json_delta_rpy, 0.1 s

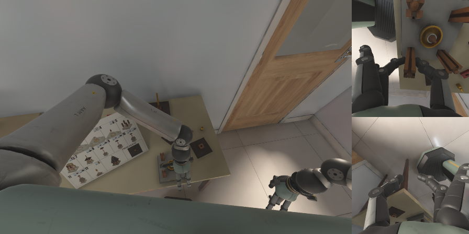R 262 -421 113, 0 1 -100, -96 28 0, 30, tips 0 -25 145, 23 101 131, 0 23 146, -23 100 131. L 327 -4 90, -3 -4 -100, 97 24 -3, 13, tips 0 16 144, 23 -87 141, 0 -15 146, -23 -81 144. Base. Camera 126 4 849, 57 5 -82, 9 -100 0

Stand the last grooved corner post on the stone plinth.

{"left": {"position": {"x": -0.1, "y": -0.5, "z": -2.4}, "grip": 0.00}}
